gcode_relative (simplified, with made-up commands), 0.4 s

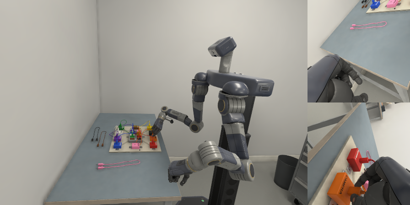R 397 -280 857, 57 6 -82, 2 100 9, 4, tips 15 34 124, 16 60 125, 7 45 63, -10 43 56, -22 42 51. L 360 368 964, -8 -11 -99, -82 57 0, 9, tips 14 -30 124, 15 -64 125, 6 -44 74, -10 -40 66, -21 -39 60. Base. Camera 556 951 1485, -11 -96 -27, -99 10 5

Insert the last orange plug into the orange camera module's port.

T1 G91 G1 X-0.6 Y1.7 Z6.4 A-1.6 B0.2 C1.3 S0.0
T1 M100 (thumb) 0.3 -1.7 1.0
T1 M100 (index) -0.5 1.6 1.0
T1 M100 (middle) 0.1 0.2 -1.2
T2 G91 G1 X0.5 Y-0.2 Z-0.1 A0.0 B0.0 C0.0 S9.1
